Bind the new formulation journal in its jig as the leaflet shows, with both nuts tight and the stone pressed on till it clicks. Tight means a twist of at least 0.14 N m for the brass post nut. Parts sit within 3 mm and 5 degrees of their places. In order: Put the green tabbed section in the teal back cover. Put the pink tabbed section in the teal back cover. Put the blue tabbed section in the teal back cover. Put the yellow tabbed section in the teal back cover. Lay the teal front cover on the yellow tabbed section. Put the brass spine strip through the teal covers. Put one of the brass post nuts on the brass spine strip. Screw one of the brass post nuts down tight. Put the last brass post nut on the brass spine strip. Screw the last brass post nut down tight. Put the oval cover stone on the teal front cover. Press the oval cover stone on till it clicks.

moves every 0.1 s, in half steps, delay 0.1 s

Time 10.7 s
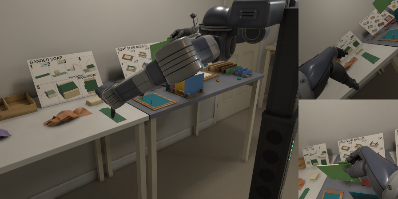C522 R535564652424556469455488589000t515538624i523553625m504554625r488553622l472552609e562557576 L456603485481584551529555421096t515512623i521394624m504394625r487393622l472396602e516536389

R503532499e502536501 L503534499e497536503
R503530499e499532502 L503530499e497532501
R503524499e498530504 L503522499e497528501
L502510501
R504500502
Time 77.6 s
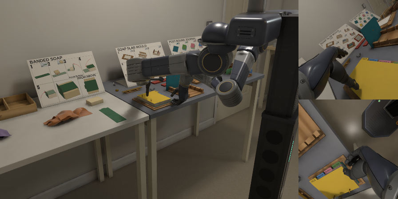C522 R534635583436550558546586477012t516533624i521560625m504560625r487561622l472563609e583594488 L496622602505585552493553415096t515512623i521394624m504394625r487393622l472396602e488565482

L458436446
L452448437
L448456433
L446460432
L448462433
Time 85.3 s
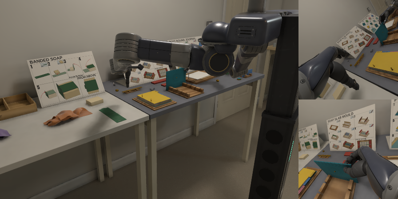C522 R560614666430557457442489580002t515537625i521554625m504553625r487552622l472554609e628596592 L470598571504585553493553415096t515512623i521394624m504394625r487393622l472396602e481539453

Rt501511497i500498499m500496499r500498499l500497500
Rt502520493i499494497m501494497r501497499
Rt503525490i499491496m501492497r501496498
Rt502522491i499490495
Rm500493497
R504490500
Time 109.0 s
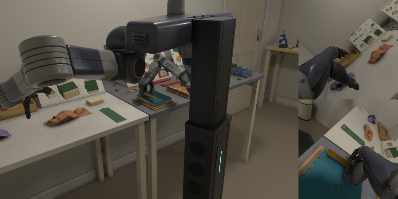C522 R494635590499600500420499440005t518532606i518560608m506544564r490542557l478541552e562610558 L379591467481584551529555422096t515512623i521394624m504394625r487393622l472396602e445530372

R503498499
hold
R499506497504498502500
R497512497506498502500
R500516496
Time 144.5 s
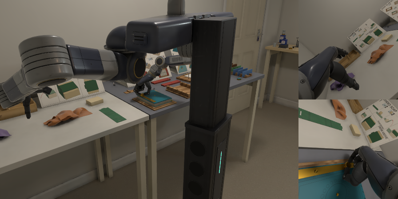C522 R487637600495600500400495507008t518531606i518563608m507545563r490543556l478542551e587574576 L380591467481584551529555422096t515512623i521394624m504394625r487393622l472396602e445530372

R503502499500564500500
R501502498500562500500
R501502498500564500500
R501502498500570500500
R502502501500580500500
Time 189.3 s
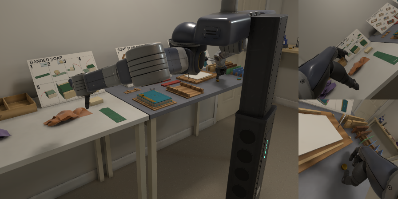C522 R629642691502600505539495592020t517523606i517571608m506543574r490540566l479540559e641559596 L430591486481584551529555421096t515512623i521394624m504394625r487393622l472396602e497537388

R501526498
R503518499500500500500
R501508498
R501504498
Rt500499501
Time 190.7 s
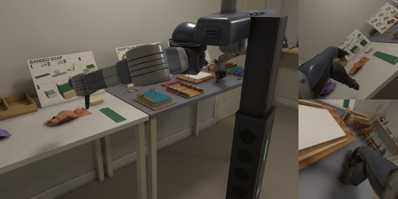C522 R629648691502600505539495592020t517522606i517571608m506543574r490540566l479540559e639564596 L430591486481584551529555421096t515512623i521394624m504394625r487393622l472396602e497537388

R501500498t500504500i500495500
Rt501504500i501495500
Ri501495500
Rt501502500i501495500
Rt500502500i500495500
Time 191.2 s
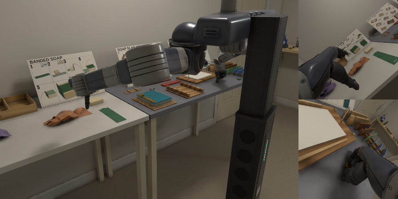C522 R629648691502600505539495592011t517528606i518563608m506543574r490540566l479540559e639564596 L430591486481584551529555421096t515512623i521394624m504394625r487393622l472396602e497537388

Rt500499500i500499499
Rt500501499i500498498m500500499r500500499
Rt500503499i500497498m500500497r500500497l500500497
R501498498
R501490498t500503499i500496499m500500497r500500497
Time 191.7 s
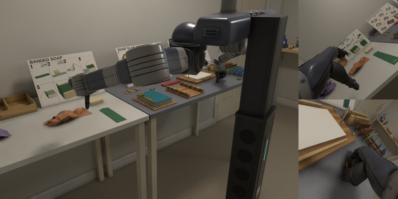C522 R629648691502600505539495592009t517529606i518561607m506544572r490540564l479540558e639564596 L430591486481584551529555421096t515512623i521394624m504394625r487393622l472396602e497537388

R503482499i501495498m500500497r500500497l501501498
R501476498m500500497l501501498e506482500
R501470498500496500500m500500497r500500497l501501498e510478498
R503450499500478500500e526474485
R500432496499458502500m500500497r500501498l500500498e540470473
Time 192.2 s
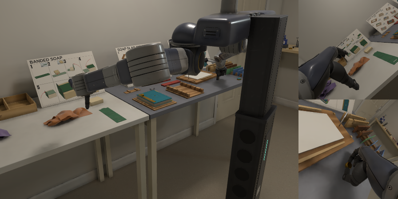C522 R629642691502600505536495593008t518530606i518562608m506544568r490540560l479541554e641560596 L430591486481584551529555421096t515512623i521394624m504394625r487393622l472396602e497537388

R490420487499444502500e545470465
R477416477500436500500e544480462
R456432460502432501500e541494459
R438456446501430503500m500501499r500501499e534510460
R431478438499432502500
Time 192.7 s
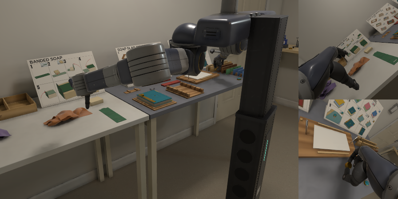C522 R622622685499600505480495598008t518530606i518562608m506544565r490541559l479541553e652554586 L431591486481584551529555421096t515512623i521394624m504394625r487393622l472396602e497537388

R428492435499432502500
R428496435499432502500
R428500435500432500500e499532493
R426500434499432502500e492524503
R427500432497432501500e487520510
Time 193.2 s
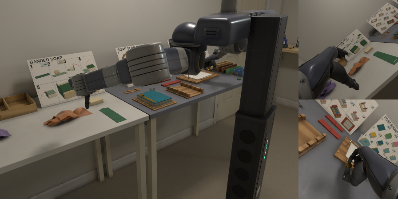C522 R602621668497600504425495566008t518530606i518562608m506545564r490542558l479541553e656562580 L430591486481584551529555421096t515512623i521394624m504394625r487393622l472396602e497537388

R427502432497432501500e481518518
R426500434499432502500e476514525
R426500434500432500500e472510530
R428500435498432499500e466508534
R428500435498434499500e462502538
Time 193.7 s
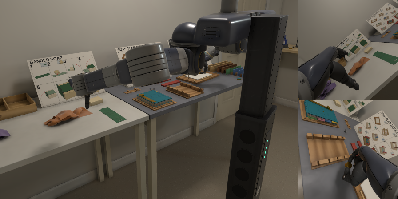C522 R581621650495600501400495507008t518530606i518562608m506545564r490542558l479541553e651566585 L430591486481584551529555421096t515512623i521394624m504394625r487393622l472396602e497537388

R427500437500434500500e457500540
R428498435499432502500e449500544
R430498435497434501500e442500545
R430498435498434499500e436498544
R427498437500434500500e427496545
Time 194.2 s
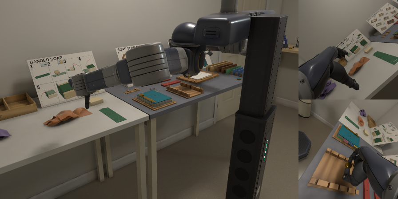C522 R561621632496600497416495446008t518530606i518562608m506545564r490542558l479541553e639566596 L430591486481584551529555421096t515512623i521394624m504394625r487393622l472396602e497537388

R427498437500434500500e421492543
R430498435500434500500e414494540
R430498435500434500500e405496534
R430500435500434500500e397494528
R428500435500434500500e391490521
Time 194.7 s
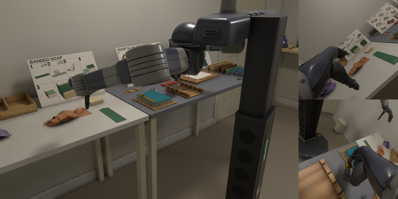C522 R540620615498600495466495406008t518530606i518562608m506545564r490542558l479541553e616565607 L430591486481584551529555421096t515512623i521394624m504394625r487393622l472396602e497537388

R428498435500434500500
R430498435500434500500
R430498435500434500500e376490491
R430500435500434500500e374488479
R430500435500434500500e373488466
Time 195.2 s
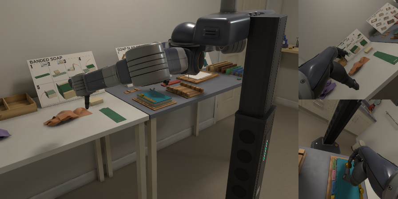C522 R520620597502600495529495405008t518530606i518562608m506545564r490542558l479541553e584562609 L430591486481584551529555421096t515512623i521394624m504394625r487393622l472396602e497537388

R430504435500434500500e371490452
R432512439502434501500e378492440
R446530449501438503500e395502436
R463544465499446502500
R484548482500466500500
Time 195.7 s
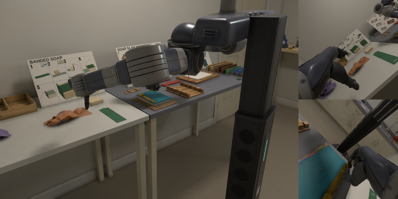C522 R502626582504600497579495439008t518530606i518562608m506545564r490542558l479541553e552560596 L430591485481584551529555421096t515512623i521394624m504394625r487393622l472396602e498537388

R497542497502486501500
R504524502
hold
hold
R503498499500498500500
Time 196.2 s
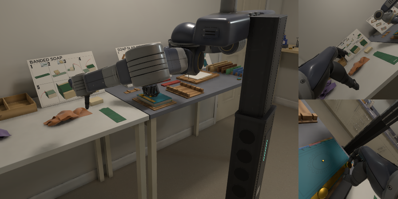C522 R501633580504600498585495448008t518530606i518562608m506545564r490542558l479541553e546564590 L430591486481584551529555421096t515512623i521394624m504394625r487393622l472396602e498537388

hold
hold
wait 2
R506500502
hold
hold
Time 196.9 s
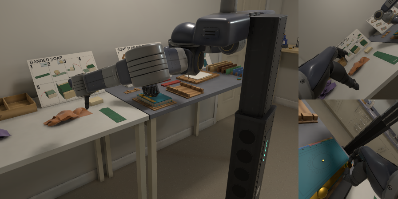C522 R501633581505600498586495449008t518530606i518562608m506545564r490542558l479541553e546564590 L430591486481584551529555421096t515512623i521394624m504394625r487393622l472396602e498537388

R504498500
hold
hold
hold
Re502514496
Re504524495
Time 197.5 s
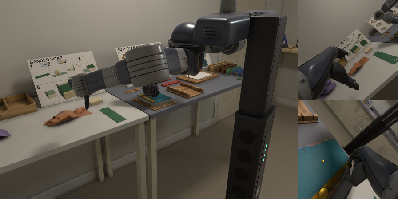C522 R501633581505600498586495449008t518530606i518562608m506545564r490542558l479541553e546564590 L430591486481584551529555421096t515512623i521394624m504394625r487393622l472396602e498537388

Re502524494
hold
hold
hold
R502508501
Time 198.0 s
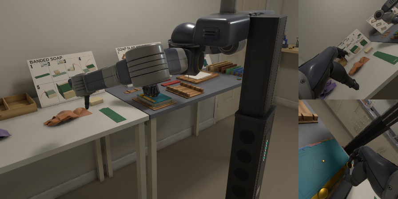C522 R501633581505600498586495449008t518530606i518562608m506545564r490542558l479541553e547568590 L430591486481584551529555421096t515512623i521394624m504394625r487393622l472396602e498537388

R502518501
R504518502
R503512499
R503508499
R503508499
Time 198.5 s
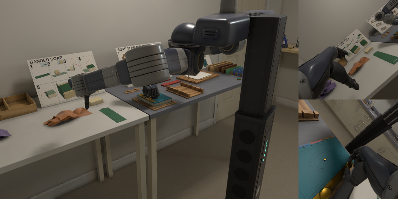C522 R501637581505600498586495449008t518530606i518562608m506545564r490542558l479541553e546570588 L430591486481584551529555421096t515512623i521394624m504394625r487393622l472396602e498537388

hold
hold
hold
R504490502
R504482502
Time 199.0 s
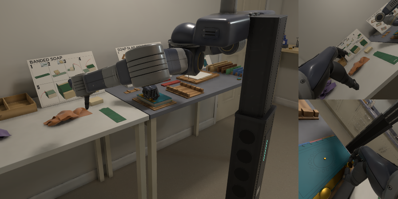C522 R501638581505600498586495449008t517530606i518561608m506545564r490542558l479541553e546571588 L430591486481584551529555421096t515512623i521394624m504394625r487393622l472396602e498537388

R504480502
R503482499
R503488499
hold
hold
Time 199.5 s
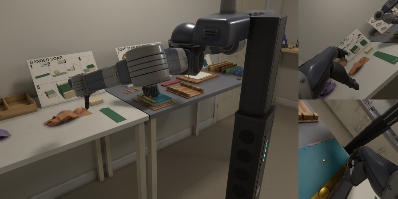C522 R501634581504600498586495449008t517530606i518561608m506545564r490542558l479541553e547569589 L430591486481584551529555421096t515512623i521394624m504394625r487393622l472396602e498537388

R504508502
R506516502
R506514502
R504510502
R503508499
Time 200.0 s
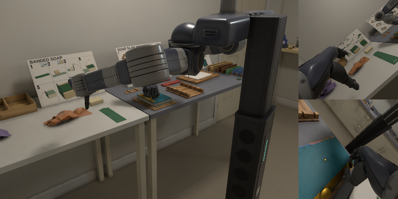C522 R501636581505600498586495449008t517530606i518561608m506545564r490542558l479541553e547570589 L430591486481584551529555421096t515512623i521394624m504394625r487393622l472396602e498537388

R503506499
hold
hold
R503494499
R503486499
